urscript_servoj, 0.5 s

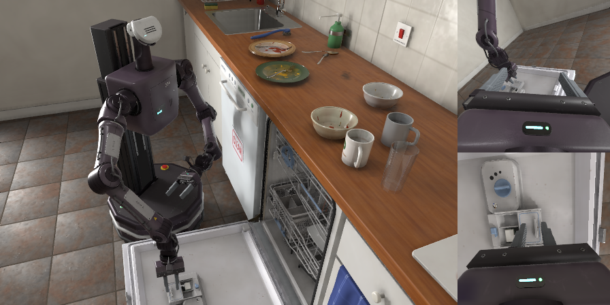R joints 52 56 -104 71 -32 -24 -33, 442 -465 58, 21 -28 -94, -71 -70 5, 30. L joints 14 21 -57 95 -45 4 -15, 282 -177 267, -15 -95 -27, -86 26 -45, 110. Torso joints 396. Camera 1044 -1098 1352, -38 71 -59, 88 47 0
servoj([0.9069, 0.9812, -1.8093, 1.2345, -0.5589, -0.4272, -0.5746]) # right
rq_move(185) # right
servoj([0.2393, 0.3653, -0.9882, 1.6599, -0.7830, 0.0701, -0.2533]) # left
rq_move(0) # left
set_torso([0.396])

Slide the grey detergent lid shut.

servoj([0.8808, 0.8511, -1.7937, 1.0921, -0.5633, -0.4085, -0.5680]) # right
